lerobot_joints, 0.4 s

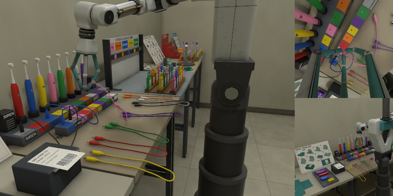R joints 87 45 -102 118 71 -77 -103, 553 -145 142, 16 -1 -99, -99 1 -16, 10, tips 0 -12 198, 9 6 198, -9 5 198. Torso joints 432. Base. Camera 45 644 391, 28 -91 -31, -96 -29 -1
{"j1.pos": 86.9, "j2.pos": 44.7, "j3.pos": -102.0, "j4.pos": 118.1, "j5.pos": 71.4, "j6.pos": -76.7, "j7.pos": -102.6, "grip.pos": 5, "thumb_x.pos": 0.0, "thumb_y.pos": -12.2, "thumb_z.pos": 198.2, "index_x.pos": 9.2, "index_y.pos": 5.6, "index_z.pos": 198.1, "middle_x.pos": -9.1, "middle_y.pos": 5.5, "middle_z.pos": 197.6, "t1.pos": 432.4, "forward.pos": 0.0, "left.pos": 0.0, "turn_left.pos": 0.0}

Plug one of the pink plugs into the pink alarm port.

{"j1.pos": 88.3, "j2.pos": 34.6, "j3.pos": -100.6, "j4.pos": 106.4, "j5.pos": 84.3, "j6.pos": -79.5, "j7.pos": -106.8, "grip.pos": 0, "thumb_x.pos": 0.0, "thumb_y.pos": -2.9, "thumb_z.pos": 195.4, "index_x.pos": -2.4, "index_y.pos": -2.1, "index_z.pos": 193.4, "middle_x.pos": 1.9, "middle_y.pos": 0.5, "middle_z.pos": 193.6, "t1.pos": 430.3, "forward.pos": 0.1, "left.pos": -0.1, "turn_left.pos": 0.0}
